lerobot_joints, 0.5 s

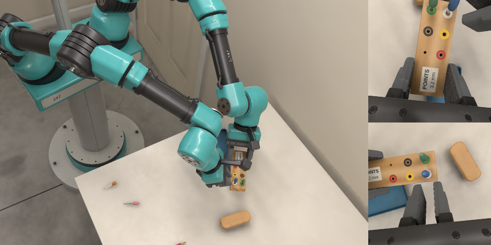R joints -21 63 58 -6 39 -26, 836 50 127, 34 38 -86, 74 -68 0, 16. L joints -7 51 76 2 31 -43, 804 144 107, 38 -38 -84, -70 -71 0, 46. Camera 1107 -399 1124, -41 39 -82, 62 78 6
{"right_j1.pos": -20.9, "right_j2.pos": 62.7, "right_j3.pos": 58.3, "right_j4.pos": -6.3, "right_j5.pos": 39.0, "right_j6.pos": -25.8, "right_grip.pos": 17, "left_j1.pos": -7.4, "left_j2.pos": 50.8, "left_j3.pos": 75.7, "left_j4.pos": 2.2, "left_j5.pos": 30.7, "left_j6.pos": -42.7, "left_grip.pos": 49}

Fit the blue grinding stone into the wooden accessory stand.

{"right_j1.pos": -18.6, "right_j2.pos": 52.4, "right_j3.pos": 73.7, "right_j4.pos": -10.5, "right_j5.pos": 39.6, "right_j6.pos": -24.2, "right_grip.pos": 40, "left_j1.pos": -6.6, "left_j2.pos": 46.1, "left_j3.pos": 86.8, "left_j4.pos": 3.2, "left_j5.pos": 24.2, "left_j6.pos": -42.9, "left_grip.pos": 38}
